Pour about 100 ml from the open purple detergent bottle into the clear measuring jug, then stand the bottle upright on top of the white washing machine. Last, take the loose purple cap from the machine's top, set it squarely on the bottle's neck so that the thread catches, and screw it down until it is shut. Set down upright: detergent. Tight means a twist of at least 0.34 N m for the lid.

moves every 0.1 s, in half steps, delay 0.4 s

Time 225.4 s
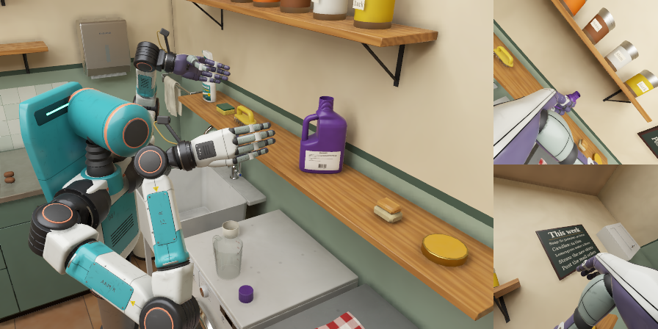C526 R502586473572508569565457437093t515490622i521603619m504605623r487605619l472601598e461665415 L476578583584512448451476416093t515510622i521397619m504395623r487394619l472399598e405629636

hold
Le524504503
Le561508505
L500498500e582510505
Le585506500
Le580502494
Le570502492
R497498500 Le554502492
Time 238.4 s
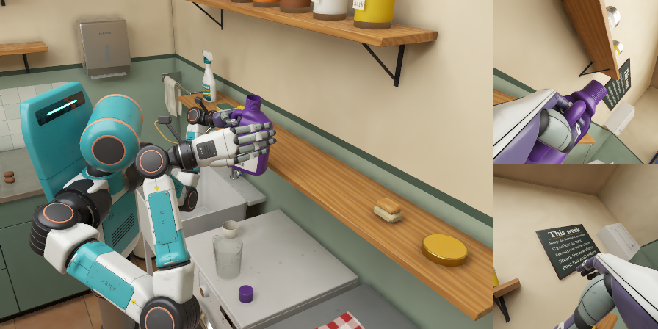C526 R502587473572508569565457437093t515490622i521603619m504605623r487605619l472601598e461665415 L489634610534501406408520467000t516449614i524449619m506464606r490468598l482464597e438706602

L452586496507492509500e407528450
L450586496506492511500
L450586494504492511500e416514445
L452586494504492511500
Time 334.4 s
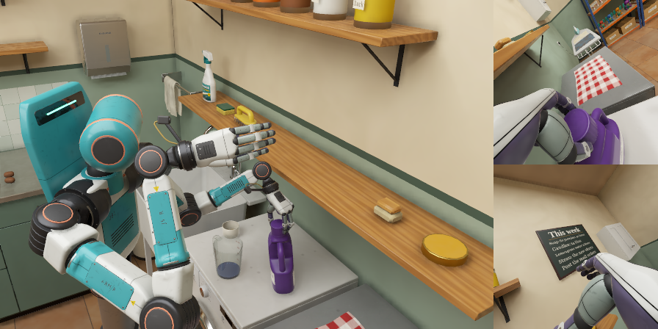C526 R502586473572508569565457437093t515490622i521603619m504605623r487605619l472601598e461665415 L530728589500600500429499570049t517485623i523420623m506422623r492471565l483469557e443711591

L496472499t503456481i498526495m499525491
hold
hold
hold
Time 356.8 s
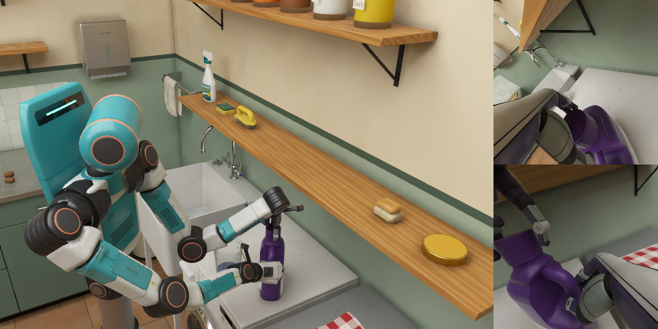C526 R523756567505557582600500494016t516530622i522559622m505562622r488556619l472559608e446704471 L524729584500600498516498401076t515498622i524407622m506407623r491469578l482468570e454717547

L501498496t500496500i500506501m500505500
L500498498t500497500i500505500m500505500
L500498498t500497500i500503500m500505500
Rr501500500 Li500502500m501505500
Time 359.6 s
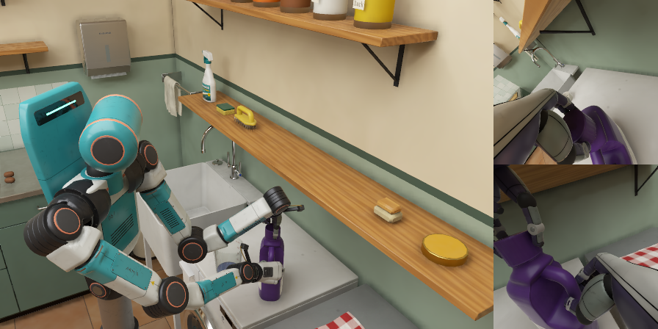C526 R523756567504557582600500495016t515530622i521559622m503562622r488558620l472559608e446704470 L524729583500600498516498401049t515484622i524419623m506419623r492472566l483469557e455717546

hold
hold
Rr500496499
hold
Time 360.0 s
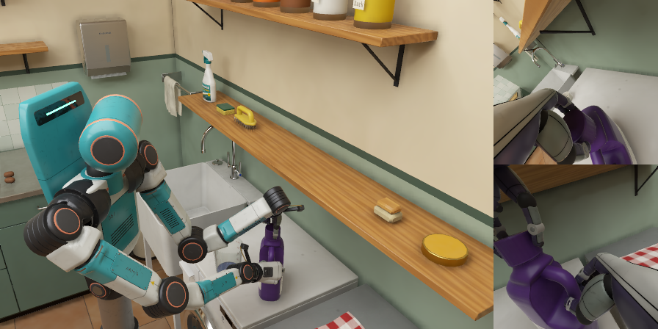C526 R523756567504557582600500495016t515529622i521559622m503561622r488558620l472559608e446704470 L524729583500600498516498401049t515484622i524419623m506419623r492472564l483469556e455717546

hold
Rr501499499
hold
hold
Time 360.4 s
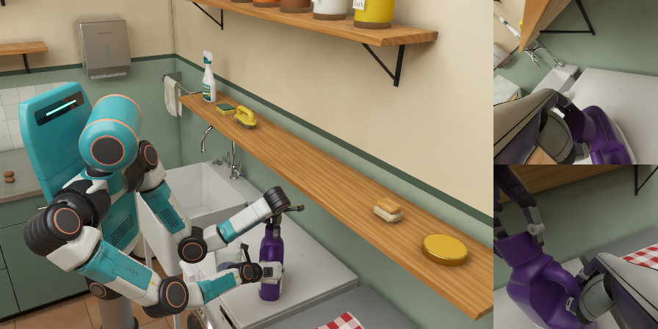C526 R523756567504557582600500495016t515530622i521559622m503561622r487557620l472559608e446704470 L524729583500600498516498401049t515484622i524419623m506419623r492472564l483469556e455717546

Rr500495498
hold
hold
hold
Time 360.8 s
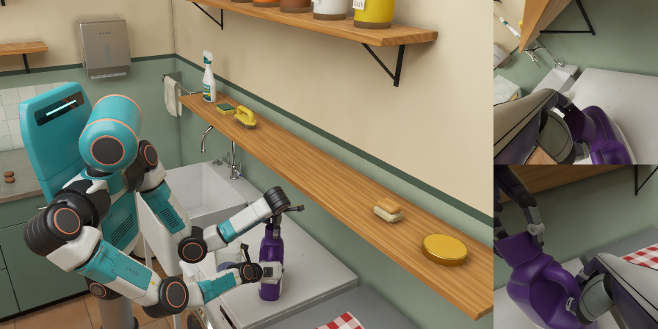C526 R523756567504557582600500495016t515530622i521559622m503561622r488558619l472559608e446704470 L524729583500600498516498401049t515484622i524419623m506419623r492472564l483469556e455717546

hold
Rt507544473r501497499
hold
hold
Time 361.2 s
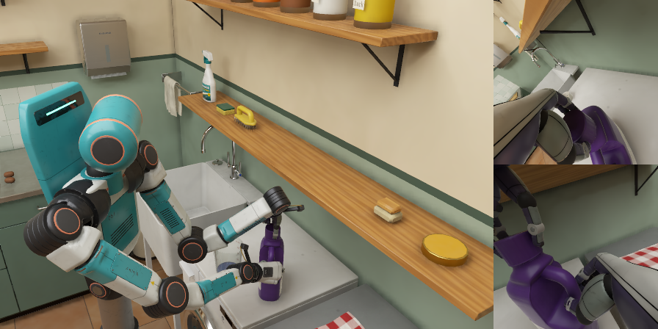C526 R523756567504557582600500495016t515529622i521559622m503561622r487557619l472559608e446704470 L524729583500600498516498401049t515484622i524419623m506419623r492472564l483469556e455717546

hold
hold
L500500500502506500500
L500502500502524500500
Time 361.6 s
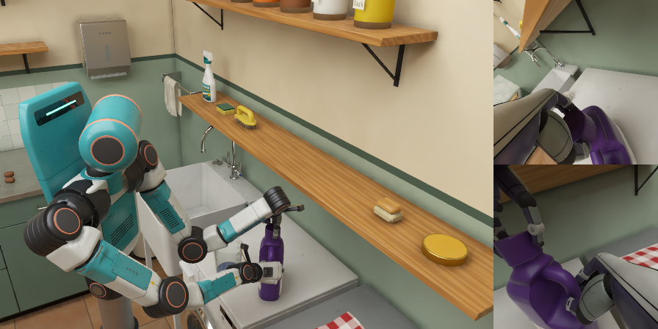C526 R523756567504557582600500495016t515529622i521559622m503561622r488557619l472559608e446704470 L524729583500600498516498401049t515484622i524419623m506419623r492472564l483469556e455717546

L500504500500544498500
L500506500500558500500
L500504500502566500500
L502504500502568500500
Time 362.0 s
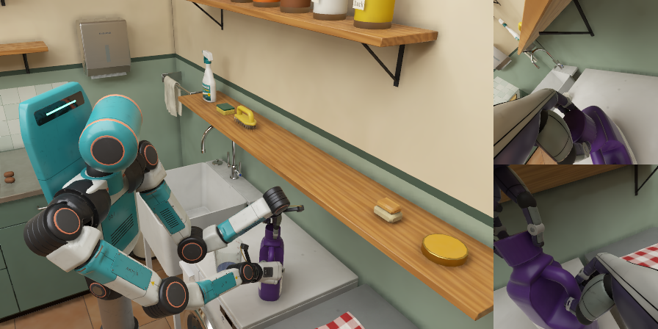C526 R523756567504557582600500495016t515529622i521559622m503561622r488557619l472559608e446704470 L524729583500600499512499401049t515484622i524419623m506419623r492472564l483469556e454717546

L502504502500568500500
L500504502500570500500
L500502500502570498500
L500502502500568498500
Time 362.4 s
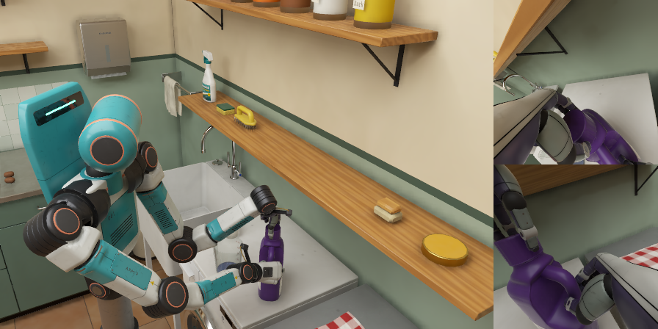C526 R523756567504557582600500495016t515529622i521559622m503561622r488557619l472559608e446704470 L524729583500600499468499405049t515484622i525419623m506419623r492472564l483469556e446721551

L500502502500568498500
L502502500500570498500
L502504500500570500500
L500502502500570498500
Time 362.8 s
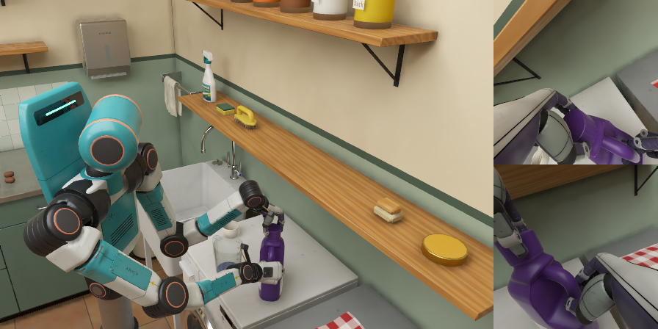C526 R523756567504557582600500495015t516529622i521559622m503561622r488557619l472559608e446704470 L524729583499600499425498434049t516484622i525420623m506420623r492472564l483469556e437723562

L500502502500566498500
L502502502500560498500
L502502500500558498500
L502502502500556500500
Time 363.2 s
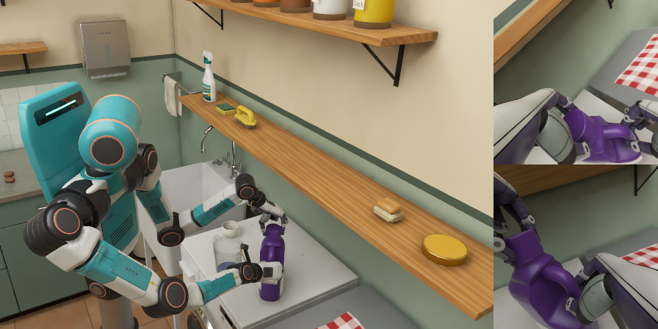C526 R523756567505557582600500495015t516529622i521559622m503561622r488557619l472559608e446704470 L524729583498600499402498481049t516484622i525420623m506420623r492472564l483469556e431722575

L502502502498554500500
L502502502498554498500t501457482i496524496r499499499l501500501
L502502502498556498500
L502502502500556500500
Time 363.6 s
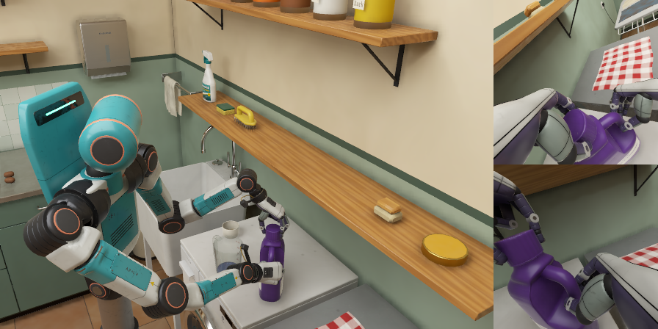C526 R523756567505557582600500494015t516529622i521559622m503561622r488557619l472559608e446704470 L524729583498600501404498526049t517484622i525419623m506420623r492472564l483469556e429717587

L502502502500554500500
L501502504498554500500
L499502504498548500500t499457482l500500501
Rt506544472i499479492r500498500 L500502502500526500500
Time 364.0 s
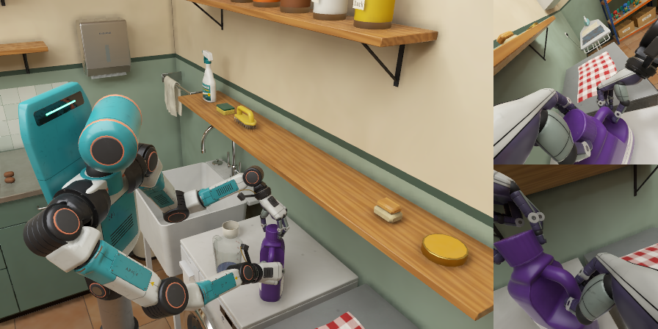C526 R523756567505557582600500494015t515529622i521559622m503561622r488557619l472559608e446704470 L524729583499600501422498563049t518484622i524419623m505420623r492471564l483469556e432711596

Lt496458483
hold
Ri503482494m502488495
L495502503t496459483m502525492
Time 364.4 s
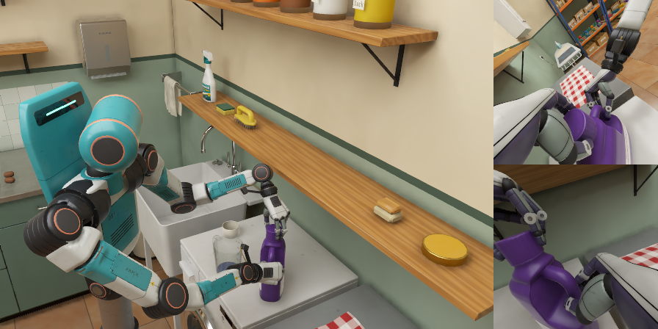C526 R523756567505557582600500494015t516529622i521558622m503561622r488557619l472559608e446704470 L525729583499600501449499586049t520483622i522418623m504420623r492471564l483469556e439705602

hold
Rt504545472i498480492m500489495r500499500
hold
hold
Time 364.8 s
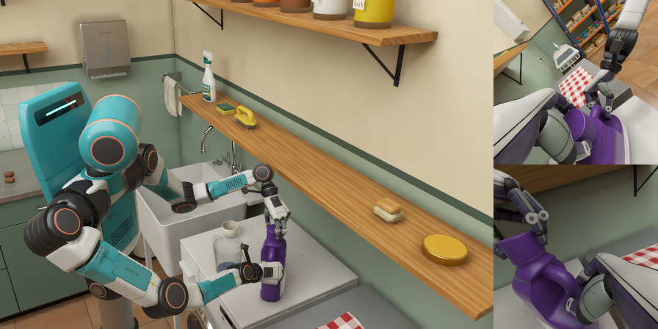C526 R523756567505557582600500494015t516529622i520558622m504561622r488557620l472559608e446704470 L525729583499600501449499586049t517483622i522418623m504419623r492471564l483469556e439705602

Ri501482493r501500500 L495502503500504502500
hold
Rr501498499 Lt497459483i499525496m502526492
Ri499481493r500496499
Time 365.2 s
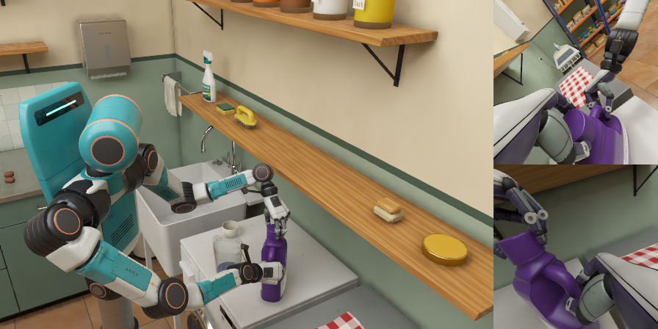C526 R523756567505557582600500494015t515529622i518558622m504561622r487558620l472559608e446704470 L525729583500600501449499586049t516482622i523418623m504418623r492471564l483469556e439705602

hold
Ri496481492r500495498
Ri493481492m500490496r500498499
Ri492481491
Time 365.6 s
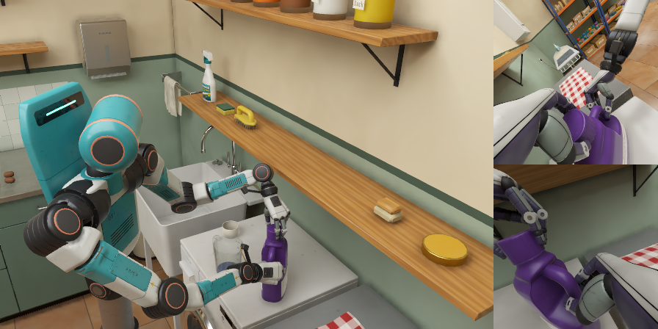C526 R523756567505557582600500494015t516529622i522557622m504561622r488559620l472559608e445705470 L525729583500600500450500586049t515482622i523418623m505418623r492471564l483469556e439705602

Rr501496499
Ri498484494r501494498 L500500502500500500500t502460484
Rt507544473i501486495
hold
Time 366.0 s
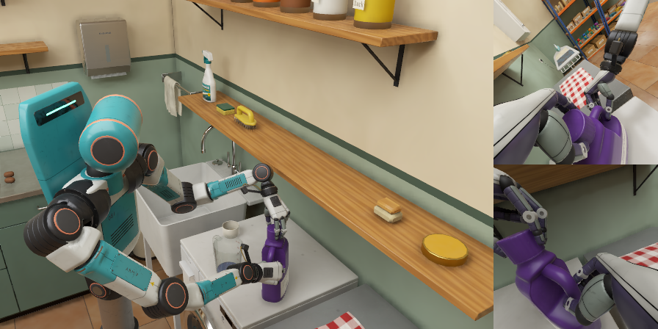C526 R523756567505557582600500494014t516529622i524555621m504560621r487558619l472559608e446704470 L525729583500600500450500586049t512482621i524419623m506417623r492471564l483469556e439705602

Ri501484494r501492497
Ri500483493m501489495 Lt502469490i497519498m500521495r500500499
Lt500489498i499506500m500507499
Lt500501500i500499500m500499500r499500500
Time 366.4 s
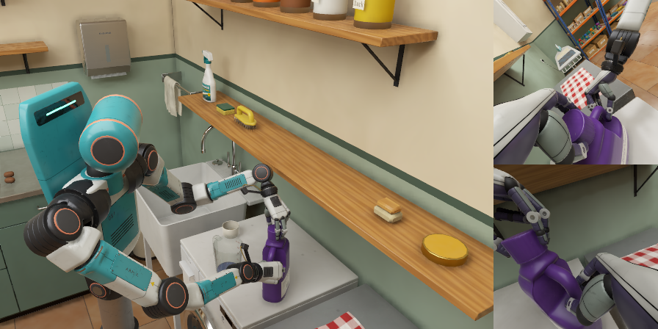C526 R523756567505557582600500494014t514530622i519557622m504561622r487559620l472559608e446704470 L525729582501600499449501586049t511482621i525419623m506417623r492471564l483469556e439706602

Lr499500500
Lt500501500r500500499
Lt500501500i500501500m500501500r500500499
Ri496483493m500490496 Lt500503500i499499500m500499500
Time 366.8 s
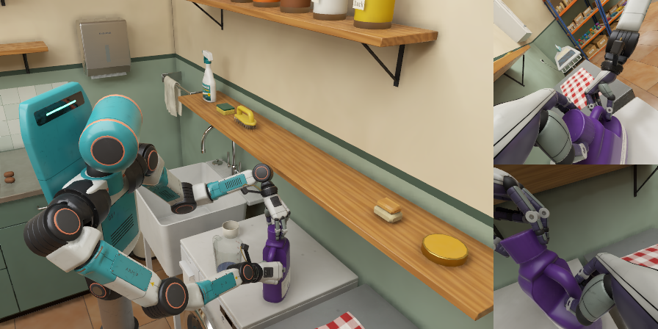C526 R523756567505557582600499494013t515530622i523555621m505561622r487559620l472559608e446704470 L525729582501600499449501586051t511483622i525418623m506416623r492471564l483469556e439706602

Lt501507500i499496500m501495500r500500503l500500504
Lt503511500i498494500m501491500r500501505l500500505
Ri494482492 Lt503510500i498492499m501490499r500499509l500499510
Li498494499l500500505
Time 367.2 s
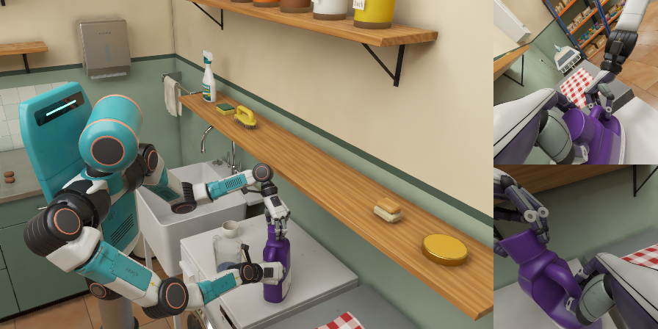C526 R524756566505557582600499494013t515530622i524555621m505561622r487559620l472559608e446704470 L525729582501600500450501586055t511484621i525415623m506413623r492471564l483469556e439705602

Lt502502500m500499500l500500506
Li499500500m500503501r500499503l500500505
Li500502500m500505500r500499503l500499506
Li500503500m500504500l500499502
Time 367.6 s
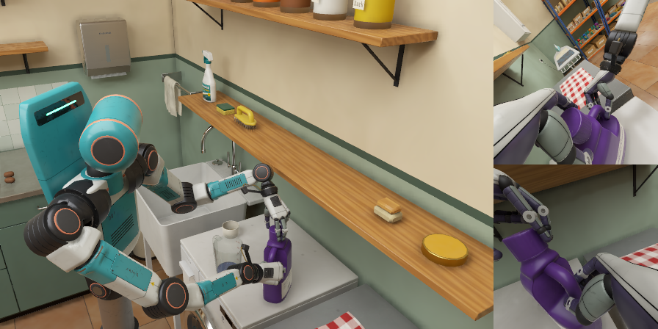C526 R524756566505558582600500494013t516530622i526555621m505561622r487559619l472559608e446704470 L525729583500600500450500586075t514495622i524405622m507403623r492471572l482469563e439705602

Li501504501m500504500r500499502l500499502
Li501503501
Lm499504500
Rt505544472i495481492 Lm499504500
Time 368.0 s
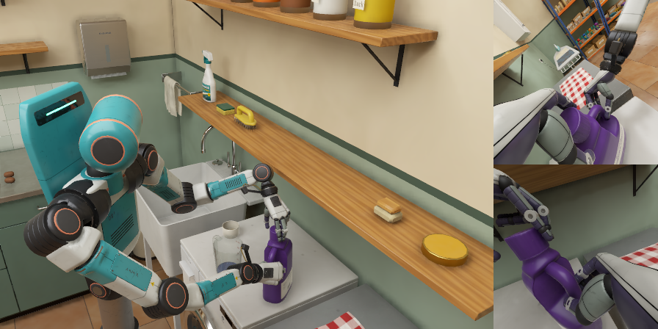C526 R524756566505557582600500494013t516530622i525555621m505560622r487558619l472559608e446704470 L525729583500600500450500586076t515496622i523404621m507405623r492470577l482469569e439705602

Li500503500
Ri496482492 Lm500504500
Ri500485494r502493498
L498500502500496500500m500505500
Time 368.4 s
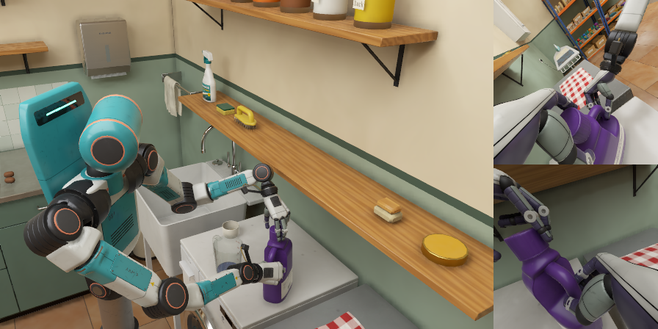C526 R524756566505558582600500494013t516530622i525555621m505560622r487558619l472559608e446704470 L525729583500600500450500586075t515496622i524406622m506406623r492469578l482468570e439705602

L497500504502474502500
L495502505502448502500i500502500m500506500
Rt506543473i499483493m499489495r501491497 L495502505502424500500i499504501m499507501
L497500506502408500500i499506501m499508501e455544452
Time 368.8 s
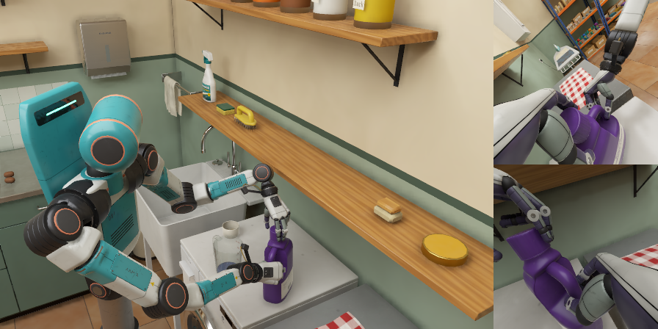C526 R524756567505558581600499494013t516530621i521556621m505560622r488559620l472559608e446704470 L525729583500600500450500586074t515496622i524408622m506406623r492469578l482468570e439705602

L499500504500410500500i498506501m498509501
Ri501484494 L501500506500420500500i498507501
L499498506500438500500i497508501m499506500
L497498504500456498500i497508501
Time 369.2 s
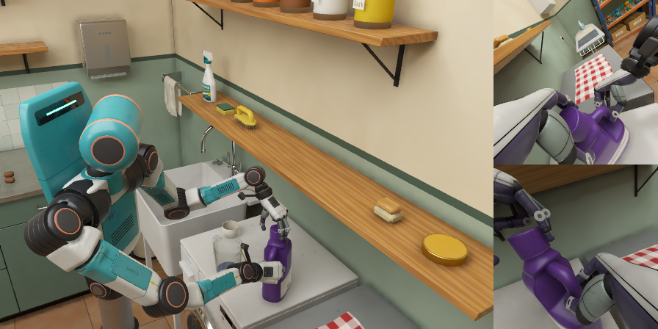C526 R523756568505557582600499495013t516531621i520558621m505561622r488560620l472559608e445704471 L524730583498600500418498557074t515496622i525408622m507405623r492469578l482468570e433710599

Rt506542474i498482493m501487494r501489496 L497500504500476500500i498508500m500501499
Li498507500m500498499
Li498507500m501495499
Ri502485495m500488494 Lm501496500
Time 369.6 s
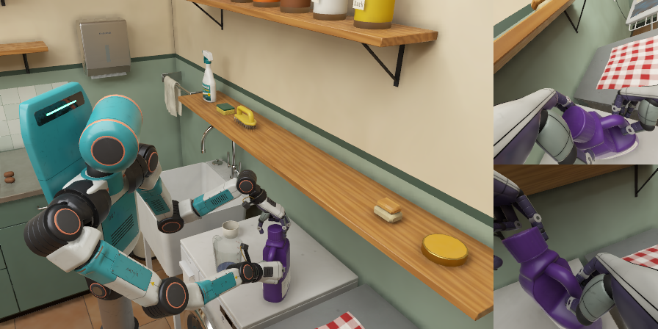C526 R523756567505558582600499495013t515531621i522557621m504562622r488561620l472559608e446704471 L524730583499600499400499508068t515496622i524412623m505412623r492469578l482468570e428717588

Li498507500m501498500
hold
Ri501483493 L498500502t500499500i500507501m500503500
Lt500496500i501503500m500505500
